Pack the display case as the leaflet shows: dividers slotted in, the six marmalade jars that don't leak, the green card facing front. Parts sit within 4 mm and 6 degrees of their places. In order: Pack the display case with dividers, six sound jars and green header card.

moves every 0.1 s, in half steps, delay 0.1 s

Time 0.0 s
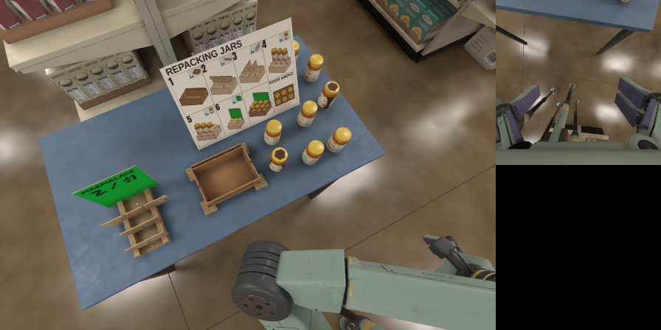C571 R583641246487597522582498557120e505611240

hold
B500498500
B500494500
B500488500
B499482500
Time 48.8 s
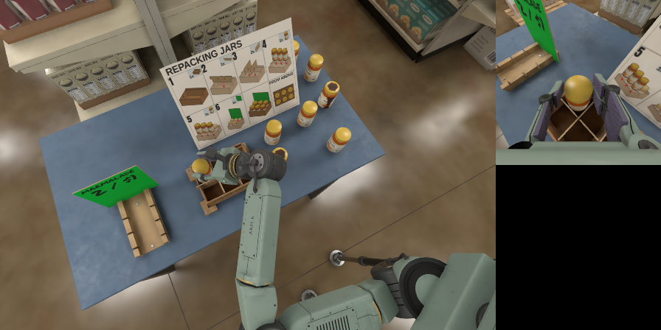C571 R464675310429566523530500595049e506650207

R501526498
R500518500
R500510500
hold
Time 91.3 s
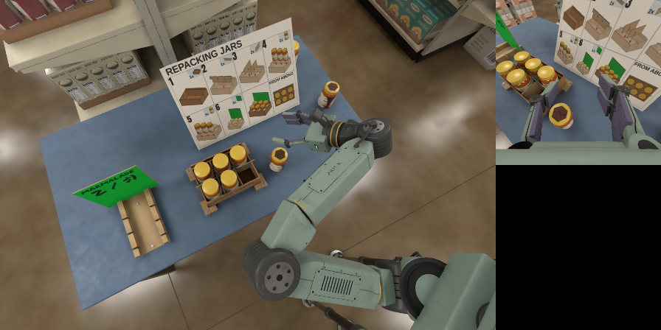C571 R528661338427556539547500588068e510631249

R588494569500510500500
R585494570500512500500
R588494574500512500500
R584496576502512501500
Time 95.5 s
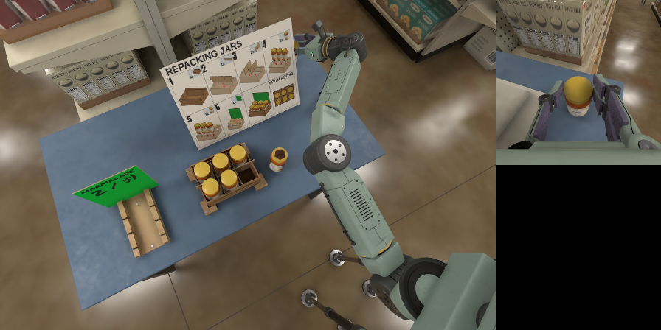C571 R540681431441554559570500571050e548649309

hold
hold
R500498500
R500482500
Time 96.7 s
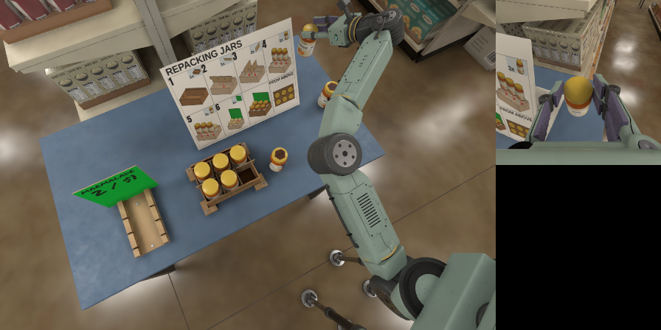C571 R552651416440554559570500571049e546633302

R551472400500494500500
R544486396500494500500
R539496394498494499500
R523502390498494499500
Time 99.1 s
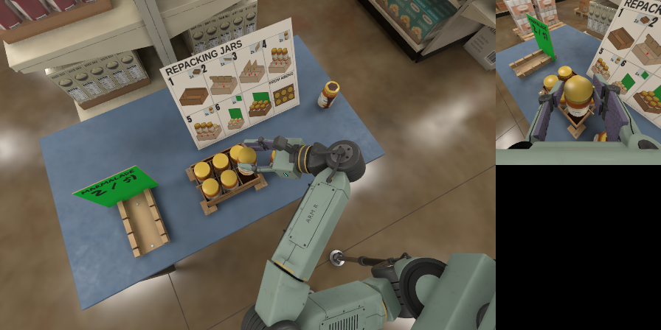C571 R498655310420555526531500595049e509634214

R501540498
R503520499
hold
hold
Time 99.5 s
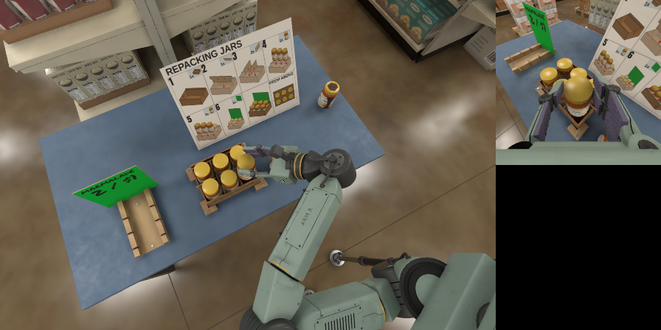C571 R498663310420555526531500595049e508638213

hold
R500498500
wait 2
R500504500
R503510499
R503516499
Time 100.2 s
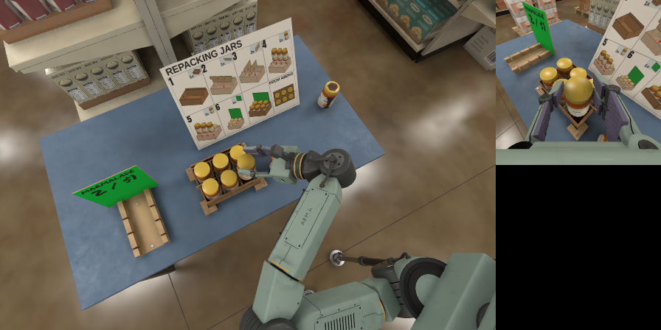C571 R498664310421555526531500595049e508638213

R500522500
R500532500
R500538500
R500542500
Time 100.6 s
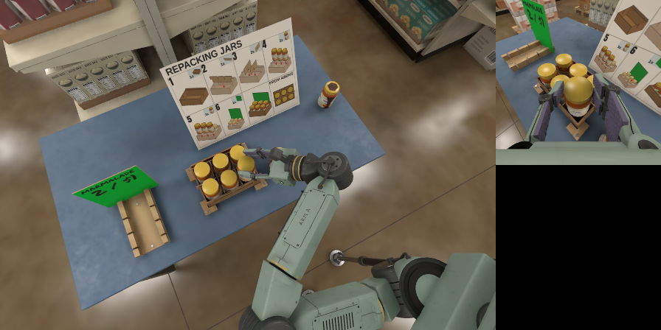C571 R498670310420555526531500595049e507641213

R500544500
R502538501
R503530499
R501518498
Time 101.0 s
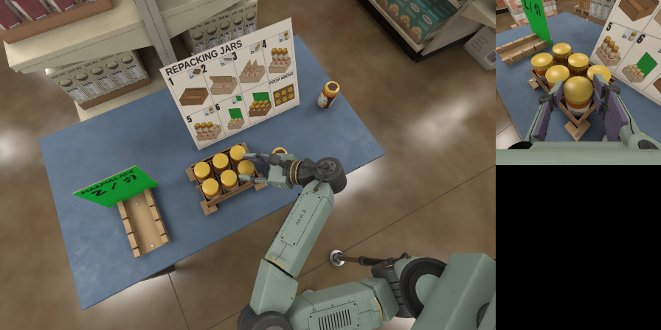C571 R498677310420555526531500595049e506644213

R501510498
R500504500
hold
hold
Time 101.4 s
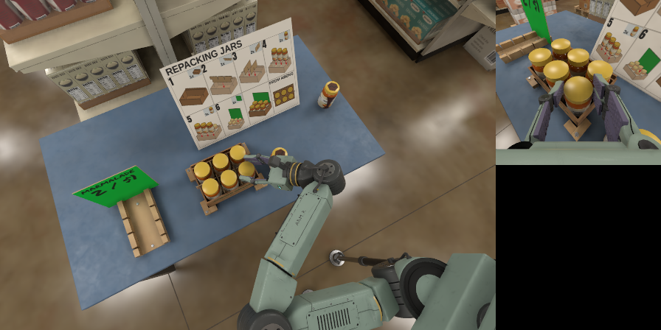C571 R498680310420554526531500595049e506645213

R500500500500500500500
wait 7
R500500500500500500518
R500502500
R498504499
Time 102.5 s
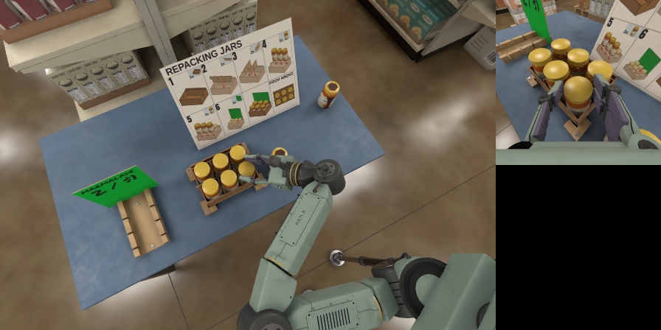C571 R498680310420554526531500595054e506645213

R498504499498498499500
hold
R502500501500500500500
R500494500
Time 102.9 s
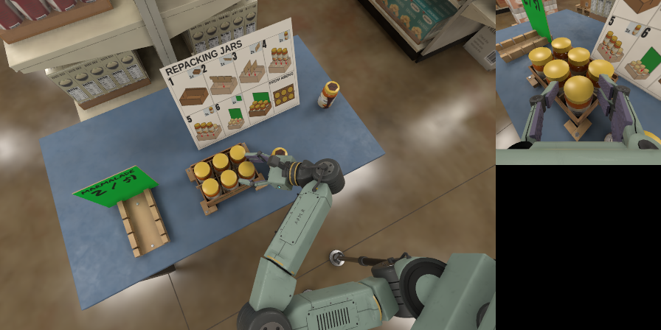C571 R498680310420555526531500595068e506645214

R500474500
R496450500500496500500
R485424499500486500500
R464412499499474497500
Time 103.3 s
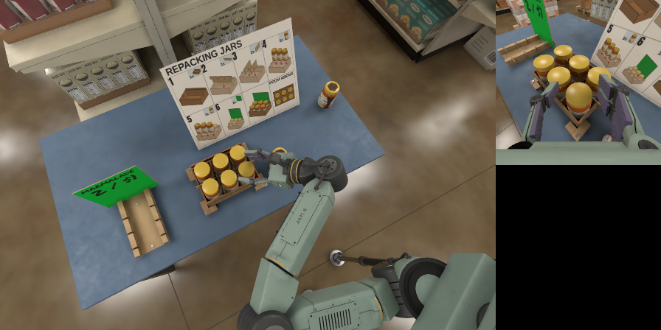C571 R498673310420555524529500596068e506643214

R436420497499468497500
R411442498499466497500
R395462496501468498500
R393474497500470500500
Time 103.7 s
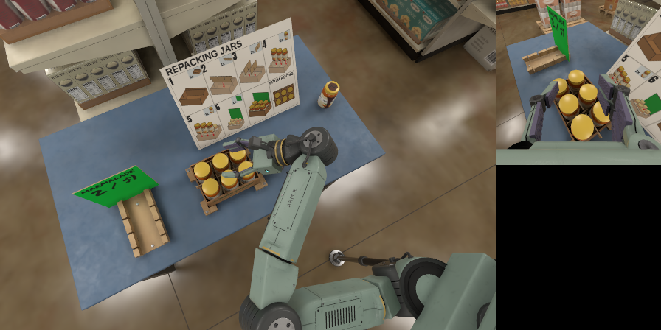C571 R480658309418557503504500600068e508634221

R388476497500472500500
R390476498500472500500
R388478497500470500500
R393480497500468500500
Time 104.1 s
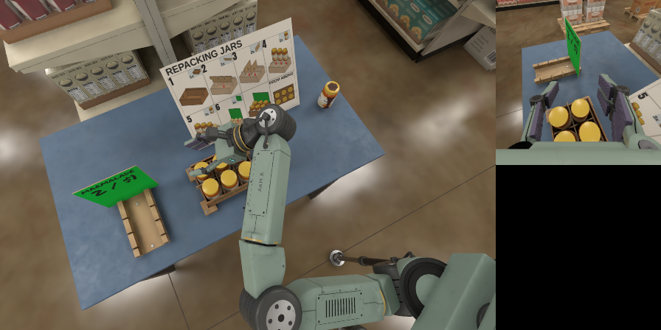C571 R460653309420558488485501599068e508633226

R393480497500464500500
R400484496500466500500
R411490498499474502500
R421494499499482502500
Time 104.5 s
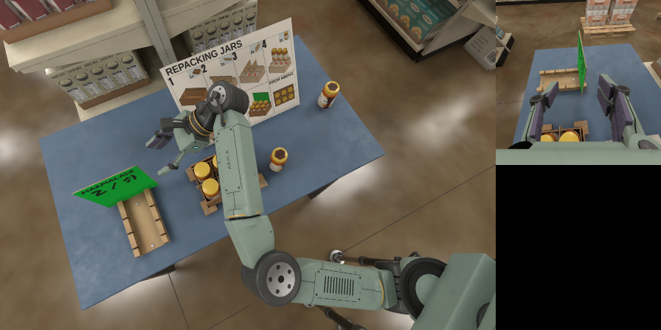C571 R437649308427560467460501592068e509632244

R441502500499490502500
R461508502501494503500
R482508500
hold
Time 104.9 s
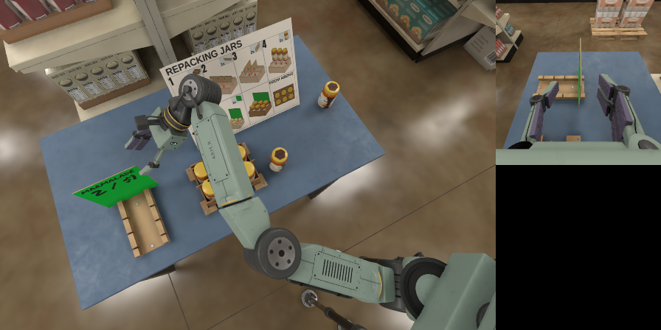C571 R428650308429560462454501589068e510634251

hold
hold
R499502502
hold
hold
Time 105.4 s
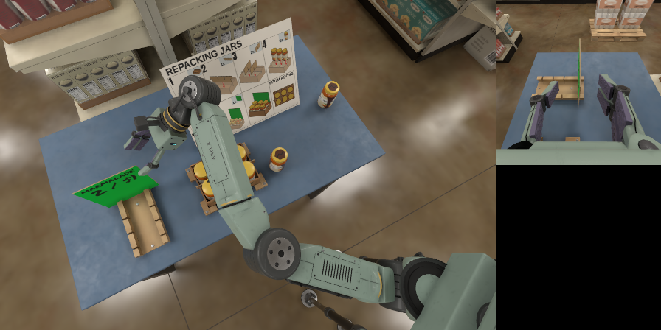C571 R428650308428559463455501589068e510634251

hold
R472520489498500499460
R442540481498500499460
R434548474500500500460
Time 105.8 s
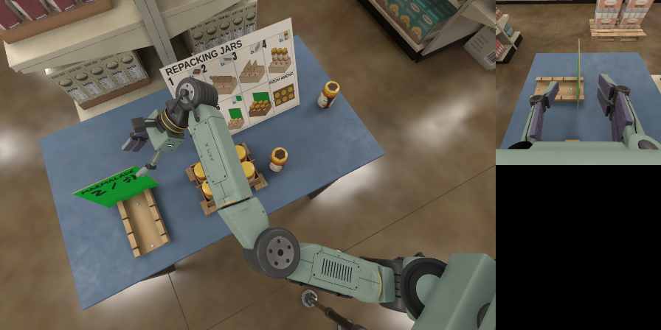C571 R422654306429559462454502589064e509637252

R449540477500500500460
R463528480499500502460
R474520489499502502466
R487510495
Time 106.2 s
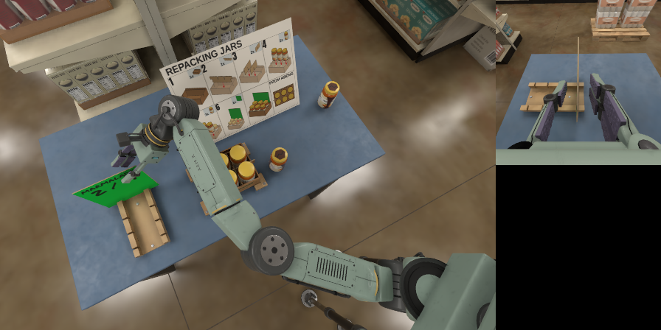C571 R414661302429559462454502589035e508640252

hold
hold
hold
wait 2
R500500500500500500486
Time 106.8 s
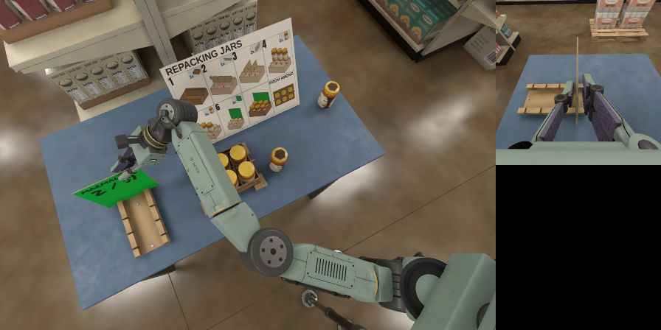C571 R413661302428558463455502589014e507641251

hold
hold
hold
hold
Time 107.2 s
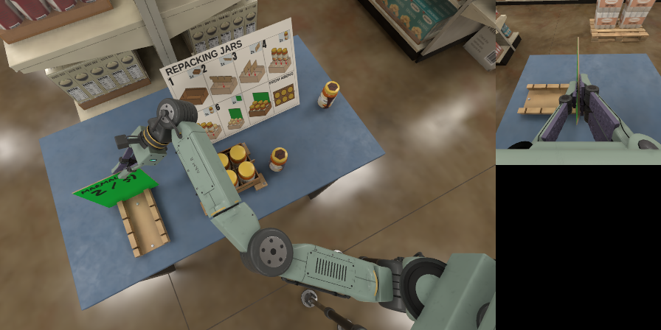C571 R413661302428558462455502589002e507641251

hold
hold
hold
R500492500
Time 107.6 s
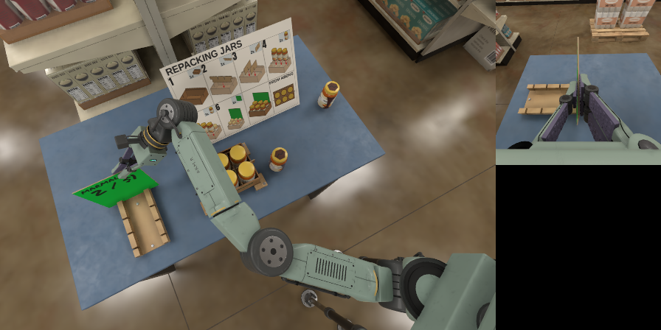C571 R413661302428558462455503589002e507641251

R500480500
R502456501
R501432503
R499420502
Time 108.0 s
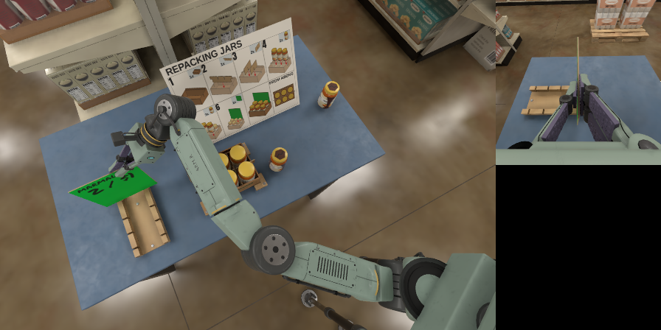C571 R413653302428559463455502589002e509637253

R499428497
R501450498
R500476500
hold
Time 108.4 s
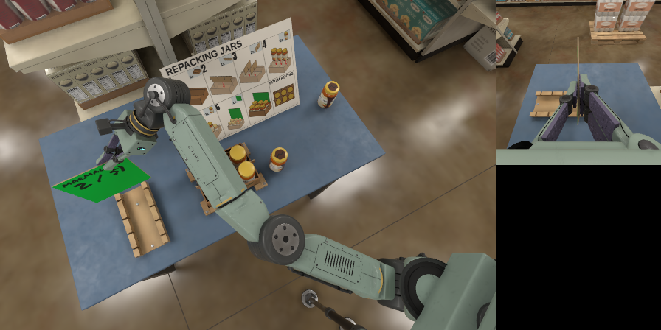C571 R413642302428559463455502589002e512633257

hold
hold
B499498500
B497493500
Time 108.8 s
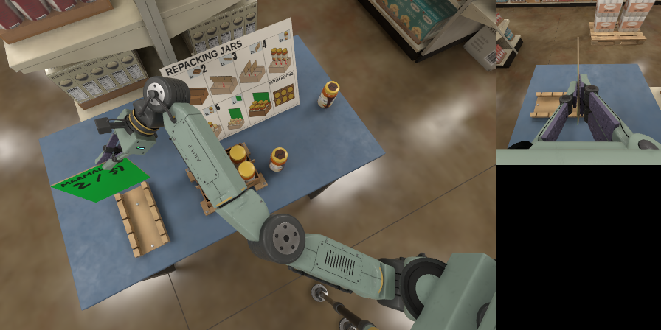C571 R413642302428559463455502589002e512633258

B493484500
B490476500
B487469500
B485464500
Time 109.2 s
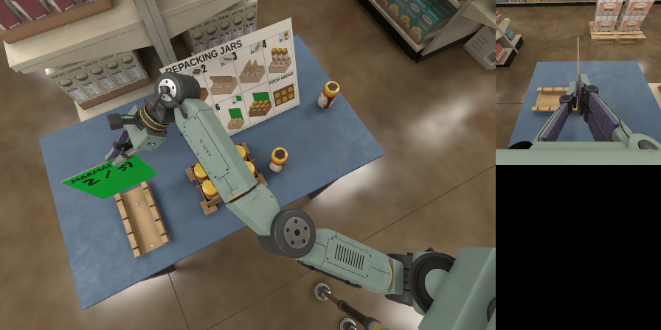C571 R420642305428559463455502589002e517633260

B483460501
B483460501
B484462500
B485465500
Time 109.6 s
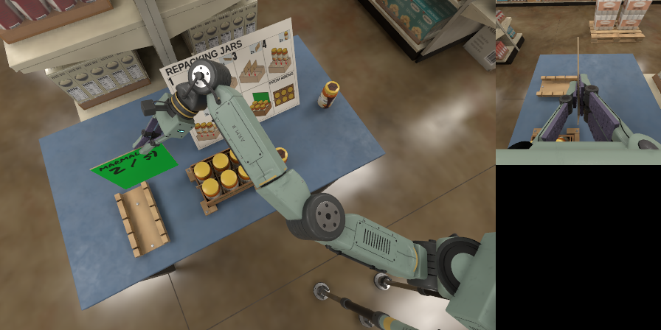C571 R438642314428558462455502589002e537633270

B487470500
B490476500
B493483500
R498502499 B497491500
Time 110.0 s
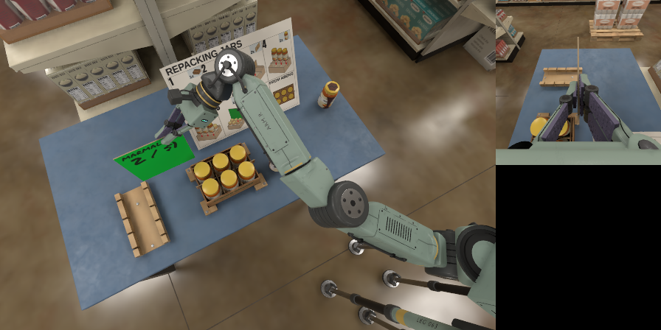C571 R448642319428558462455502589002e547633275

hold
hold
hold
hold
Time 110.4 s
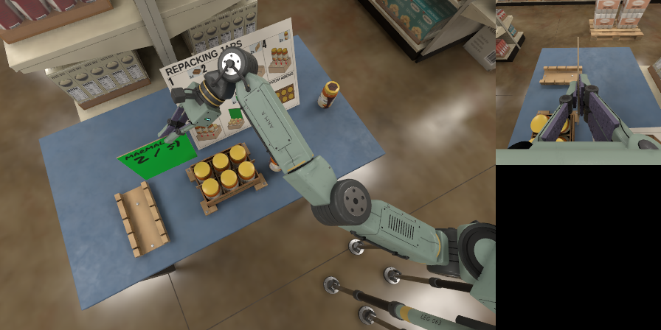C571 R448642319428559462455502589002e547633275

hold
hold
R529488509
R559478518
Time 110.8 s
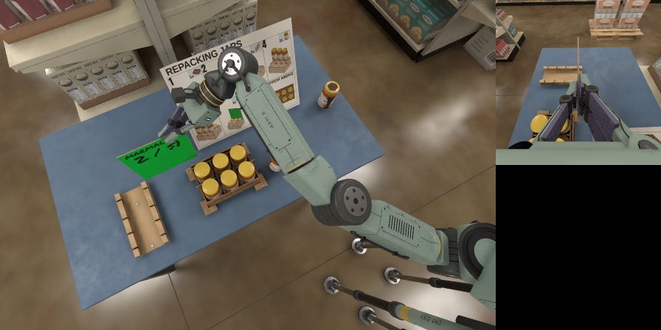C571 R450642320428559462455502589002e547632274

R583480524502500501500
R587498524
R591510526
R590514528501498498500
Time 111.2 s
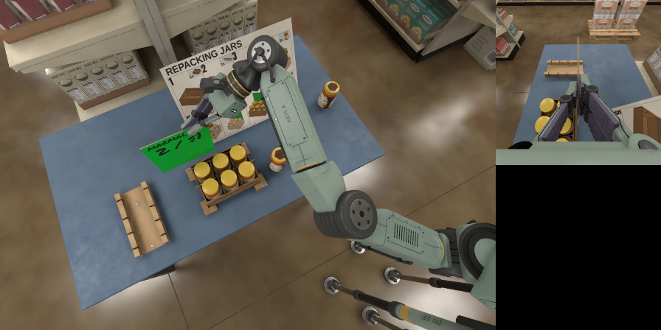C571 R465640324427558463455501590002e547629269

R581514523
R567514520
R545514513
R531514510
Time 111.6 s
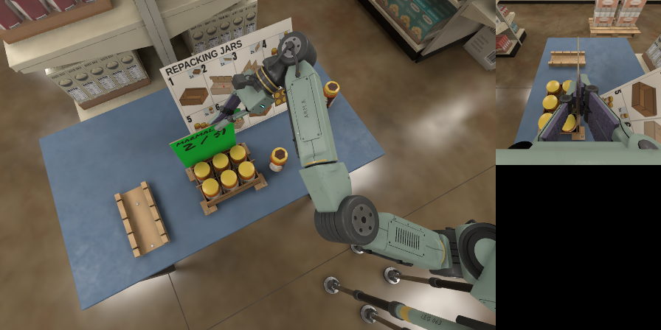C571 R482643329428558463455500589002e547628266

R514510503500498500500
hold
hold
hold
hold
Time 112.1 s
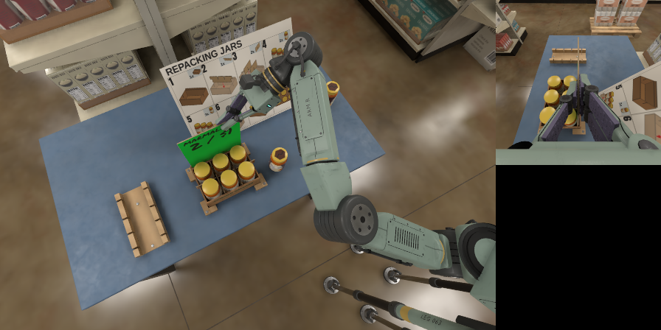C571 R483644330428558463454500589002e547628267

R500508500
R500514500
R499516502
R499510502
R497506505
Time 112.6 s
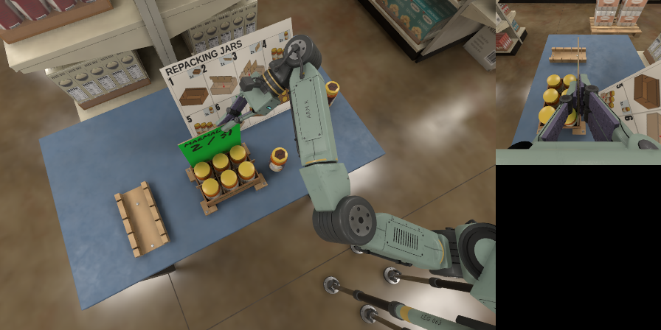C571 R483647330428558463454500589002e546629266

R496504507
R496510507
R498516504
R500522500502502501500
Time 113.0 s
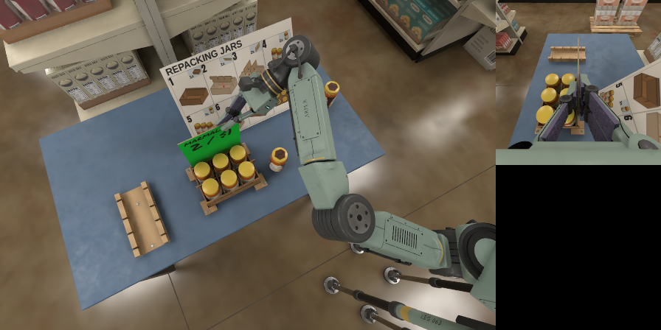C571 R483648331428558463454501589002e546630267

R500532496
R500536496
R501542498
R500544500
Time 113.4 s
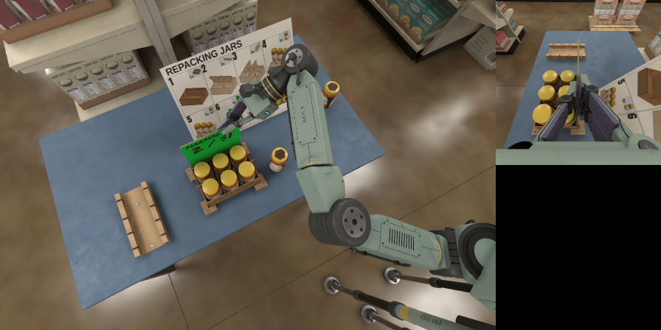C571 R483655331427558464455500589002e544634265

R500540500
R500528500
R500518500
hold
